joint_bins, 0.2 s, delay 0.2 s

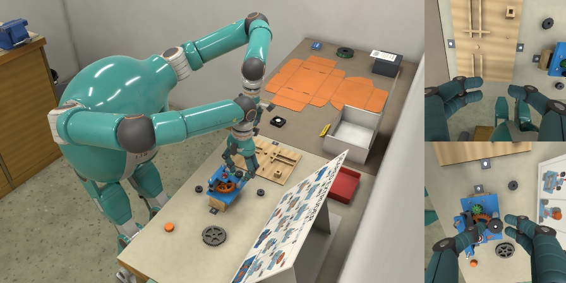R joints 132 35 -91 82 113 -82 71, 500 36 971, 0 0 -100, 100 1 0, 30, tips 0 -24 145, 12 23 146, -12 23 147. L joints 128 83 -89 122 -69 85 -19, 414 217 985, 0 0 -100, 11 -99 0, 36, tips 0 27 129, 12 -25 131, -12 -26 130. Torso joints 409. Base. Camera 937 -682 1783, -46 62 -64, 80 61 1

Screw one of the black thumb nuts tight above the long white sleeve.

128 128 129 129 127 128 125 60 128 128 128 128 128 128 128 128 128 128 128 128 128 128 128 128 73 128 128 128 128 128 128 128 128 128 128 128 128 128
